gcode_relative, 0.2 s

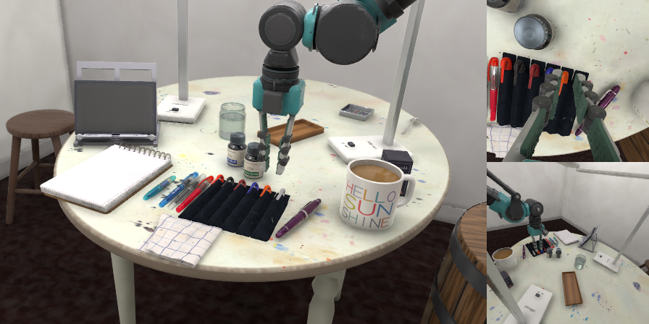R 265 530 65, 4 -1 -100, -15 -99 0, 18. Camera -484 476 432, 89 13 -44, 17 -98 5

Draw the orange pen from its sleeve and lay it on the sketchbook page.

G91 G1 X-4.2 Y2.5 Z-13.1 A0.0 B0.0 C-1.0 S18.3
